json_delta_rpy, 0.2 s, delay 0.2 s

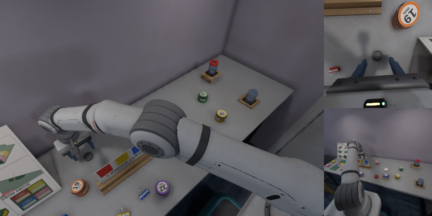R 713 346 49, 0 0 -100, 0 100 0, 65. Camera 256 294 666, 50 -42 -75, -67 -74 -3

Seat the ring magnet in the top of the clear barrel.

{"arm": {"position": {"x": 0.3, "y": -1.2, "z": -12.3}}}
